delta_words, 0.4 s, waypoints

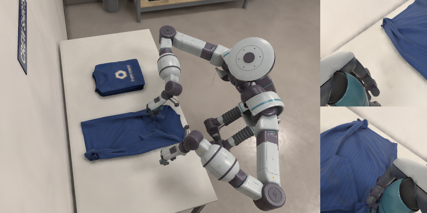R 48 1448 949, 0 100 1, -97 1 -23, 0, tips 21 52 152, 31 68 154, 6 66 153. L 136 1381 599, 7 100 2, 96 -7 28, 12, tips 21 -42 153, 30 -74 154, 6 -74 154. Base. Camera 1509, 5 82 57, 100 -6 0

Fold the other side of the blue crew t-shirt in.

R right 3 up 3 near 22t502516494i499488495m501496498 L open 1t500500500i500500500m500499501 B500500500
